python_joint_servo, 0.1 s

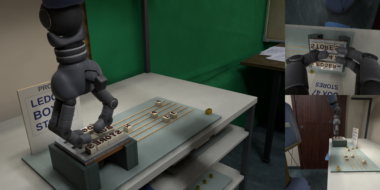R joints 126 8 -112 111 -67 29 92, 625 90 121, 0 -9 -100, -13 99 -9, 20, tips 0 -23 159, 15 20 160, -15 20 160. Torso joints 555. Base. Camera 125 316 421, 74 -56 -37, -62 -79 -5
arm.servo_j([2.204, 0.136, -1.963, 1.930, -1.176, 0.498, 1.614])
arm.gripper.move(0.020)
arm.move_thumb(0.000, -0.023, 0.159)
arm.move_index(0.015, 0.020, 0.160)
arm.move_middle(-0.015, 0.020, 0.160)
torso.move(0.555)
base.move(0.000, 0.000, 0.000)

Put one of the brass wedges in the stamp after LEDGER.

arm.servo_j([2.219, 0.167, -1.998, 1.896, -1.183, 0.516, 1.539])
arm.gripper.move(0.023)
arm.move_thumb(0.000, -0.024, 0.159)
arm.move_index(0.015, 0.022, 0.160)
arm.move_middle(-0.015, 0.022, 0.160)
